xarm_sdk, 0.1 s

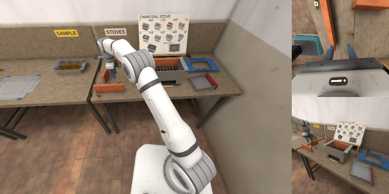R 603 447 144, 2 -1 -100, 99 15 2, 42. Base. Camera -1 158 674, 62 6 -78, 10 -100 0
arm.set_servo_cartesian([603.1, 446.9, 143.7, 179.0, 0.9, 98.8])
arm.set_gripper_position(322)
base.move(0.0, 0.0, 0.0)

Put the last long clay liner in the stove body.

arm.set_servo_cartesian([575.9, 491.4, 129.4, 179.7, 0.4, 99.0])
